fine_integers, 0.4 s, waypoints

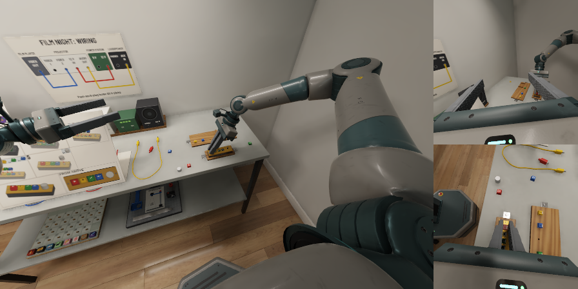R 584 -232 38, 8 49 -87, 99 -16 0, 14. L 680 101 299, 35 -93 -7, -93 -36 3, 128. Camera 129 -37 548, 65 -32 -69, -44 -90 0
58403,-23161,3776,-20970,-17826,-5574,1438,67951,10051,29886,15423,-10307,14056,12800

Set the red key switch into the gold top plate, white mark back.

58405,-23137,3573,-20981,-17825,-5548,35,67985,10036,29851,15418,-10303,14058,12800
